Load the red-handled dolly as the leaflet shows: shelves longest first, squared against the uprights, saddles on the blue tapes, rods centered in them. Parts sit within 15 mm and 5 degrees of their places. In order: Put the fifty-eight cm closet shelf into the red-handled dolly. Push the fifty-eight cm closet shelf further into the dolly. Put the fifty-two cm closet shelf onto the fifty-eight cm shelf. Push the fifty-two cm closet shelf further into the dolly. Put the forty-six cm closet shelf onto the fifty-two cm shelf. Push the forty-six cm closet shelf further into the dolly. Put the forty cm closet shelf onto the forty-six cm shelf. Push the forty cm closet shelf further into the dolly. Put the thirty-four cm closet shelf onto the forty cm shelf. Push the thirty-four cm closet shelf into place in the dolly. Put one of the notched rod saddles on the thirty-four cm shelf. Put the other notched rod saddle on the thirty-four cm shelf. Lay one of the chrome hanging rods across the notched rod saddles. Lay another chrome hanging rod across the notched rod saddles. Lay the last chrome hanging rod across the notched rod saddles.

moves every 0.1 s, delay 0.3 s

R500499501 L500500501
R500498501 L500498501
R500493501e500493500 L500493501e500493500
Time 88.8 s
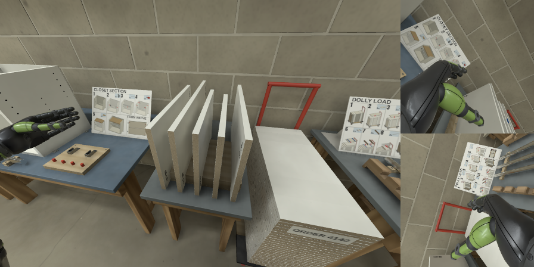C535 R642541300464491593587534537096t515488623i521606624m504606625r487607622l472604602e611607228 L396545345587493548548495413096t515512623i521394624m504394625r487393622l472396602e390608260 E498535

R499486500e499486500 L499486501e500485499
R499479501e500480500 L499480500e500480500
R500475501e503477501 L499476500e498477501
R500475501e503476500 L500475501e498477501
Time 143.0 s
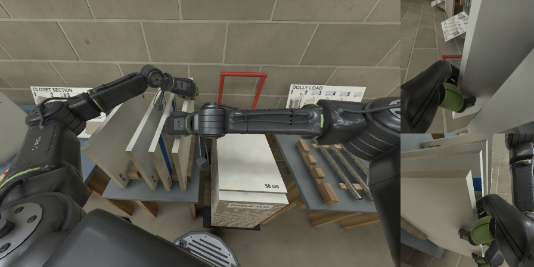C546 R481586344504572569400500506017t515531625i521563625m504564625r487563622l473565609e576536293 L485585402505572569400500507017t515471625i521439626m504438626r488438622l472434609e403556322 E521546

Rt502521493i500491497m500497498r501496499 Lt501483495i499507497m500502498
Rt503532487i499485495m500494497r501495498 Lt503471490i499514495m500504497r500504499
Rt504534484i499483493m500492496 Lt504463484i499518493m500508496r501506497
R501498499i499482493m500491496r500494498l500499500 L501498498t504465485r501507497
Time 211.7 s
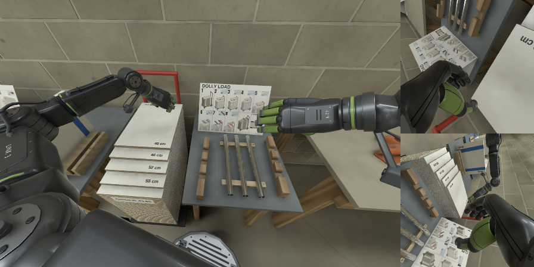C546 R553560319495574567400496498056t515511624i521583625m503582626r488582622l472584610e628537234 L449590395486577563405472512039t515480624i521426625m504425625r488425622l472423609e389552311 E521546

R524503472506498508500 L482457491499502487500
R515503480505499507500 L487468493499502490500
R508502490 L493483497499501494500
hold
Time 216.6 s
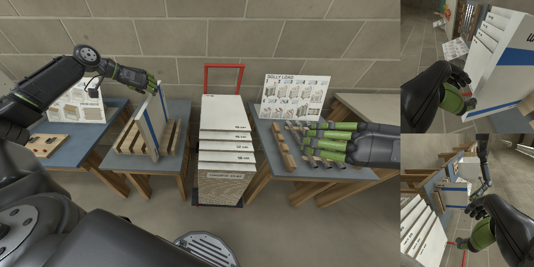C546 R569560305481563575402483490056t515511624i521583625m503582626r488582622l472584610e629548206 L440576392510579560401501516032t515475624i521429625m504428625r488428622l472426609e383552303 E521546

L500507499m500500501
Lt500502500
hold
hold
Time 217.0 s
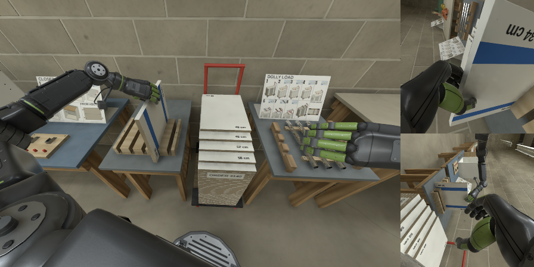C546 R569560305481563575402483490056t515511624i521583625m503582626r488582622l472584610e629548206 L441585393511579560401501517033t515476625i521429626m504429625r488428622l472426609e383553303 E521546

hold
hold
L500498500
hold
L501498500
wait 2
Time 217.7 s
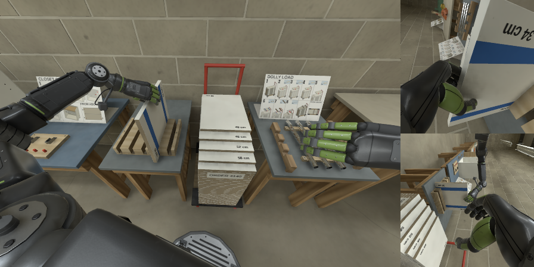C546 R569560305481563575402483490056t515511624i521583625m503582626r488582622l472584610e629548206 L441585393510579560401501516034t515478624i521429626m504429626r488428622l472426609e383553303 E521546

Lt500495500i500507500m500506500r500505500l500506500
hold
Lt500495500i500507500m500506500r500505500
Lt500496500i500507500m500506500r500505500l500505500
Lt500496500i500507500m500506500r500505500l500505500
Lt500496500i500507499m500506499r500505500l500505500
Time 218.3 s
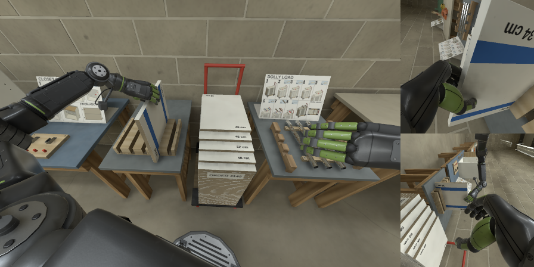C546 R569560305481563575402483490056t515511624i521583625m503582626r488582622l472584610e629548206 L441585393510579560401501516024t515474624i521435626m504434626r488432622l472431609e383553303 E521546

Lt500501500i500502499m500506499r500505500l500505500
Lm500506500r500505500l500504500
Lt500491498i499506498m500501499r500508500l500508500
Lt502477493i499512496m500502498r500507500
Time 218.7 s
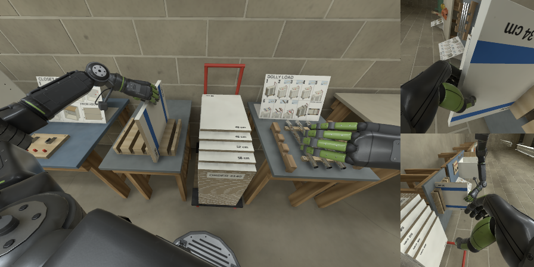C546 R569560305481563575402483490056t515511624i521583625m503582626r488582622l472584610e629548206 L441585393510579560401501516016t515471625i521440626m504440625r488438622l472437609e383553303 E521546

Lt503466486i499518493m500505496
Lt504465485i499519492m500508496r501506497
Lr501508497
L500498499
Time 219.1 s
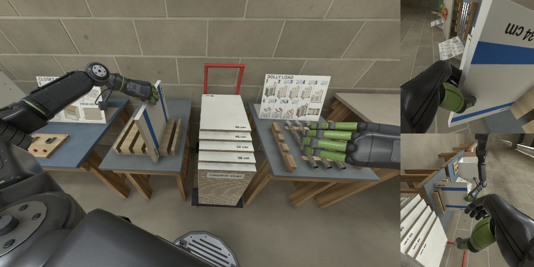C546 R569560305481563575402483490056t515511624i521583625m503582626r488582622l472584610e629548206 L441585393510579560401500517014t515471624i521441625m504441625r487443623l472444609e383553303 E521546

L500496499i499520492r501507497
L500492499t503467486r501508497
L501485499
L501475499
L501464498
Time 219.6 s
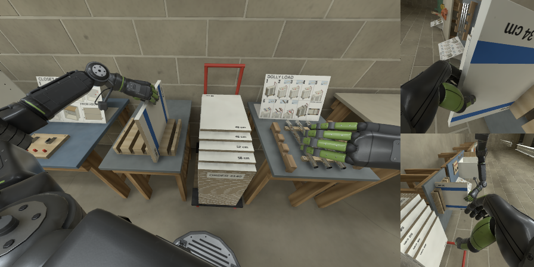C546 R569560305481563575402483490056t515511624i521583625m503582626r488582622l472584610e629548206 L440585393510579560401500517013t516470624i521441626m504442625r487443623l472445609e383553303 E521546

L501453496
L501449496
L501447497
L501449497e510487512
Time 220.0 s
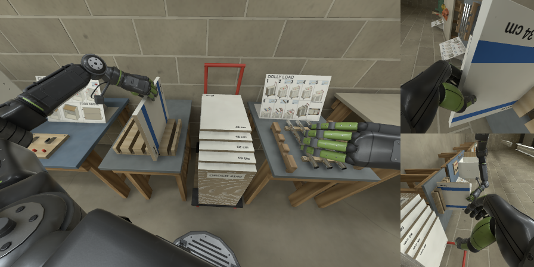C546 R569560304481563575402483490056t515511624i521583625m503582626r488582622l472584610e629548205 L441576393510580560401500517013t517470624i522441626m504442625r487444623l472445609e384551304 E521546

L501455498e509487510
L501465497t498467485i498522490m501506497e507489507
L501479497
hold
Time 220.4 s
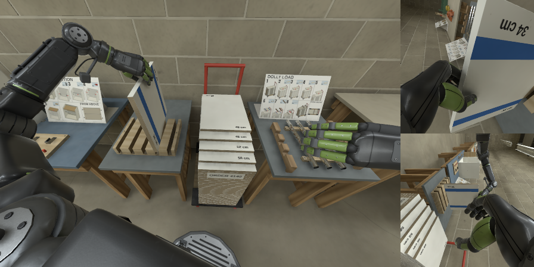C546 R569560304481563575402483490056t515511624i521583625m503582626r488582622l472584610e629548205 L441556393510579560401501516013t519469624i522440626m504443625r488446622l472445609e388547309 E521546

L500495498501500500500t497468486
hold
hold
B503496500
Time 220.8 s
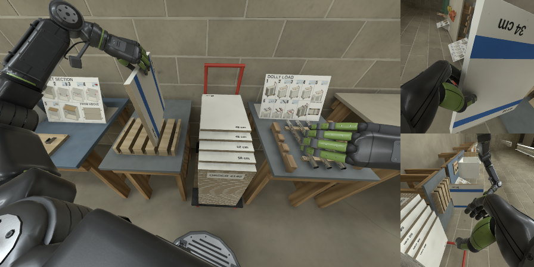C546 R569560304481563575402483490056t515511624i521583625m503582626r488582622l472584610e629548205 L441550393510579560401500516012t519469624i520440626m504443625r488446622l472445609e389545310 E521546

Lt496468486r501506497 B507490500
B512483500
B517476500
B522469500
